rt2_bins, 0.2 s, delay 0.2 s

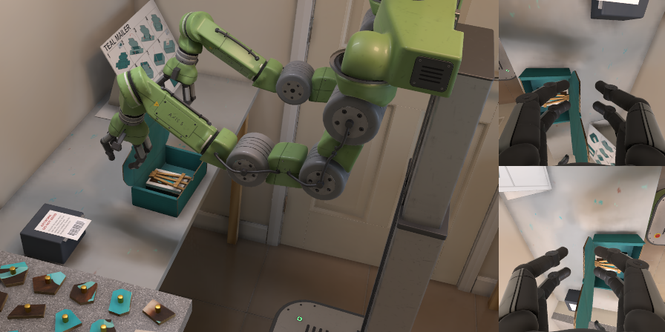R 632 -135 192, 25 16 -95, -97 7 -24, 38, tips 19 -28 146, 18 27 146, -18 27 146, -18 -26 146. L 636 136 191, 25 -17 -95, 97 5 24, 37, tips 19 27 146, 18 -26 146, -18 -26 146, -18 26 146. Base. Camera 17 1251 1135, 20 -77 -61, -95 -31 7

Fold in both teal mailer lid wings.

0 128 130 116 128 128 128 216 128 135 126 128 119 125 128 118 125 128 138 125 128 126 117 128 128 128 209 128 130 130 128 126 130 128 126 130 128 131 130 128 128 128
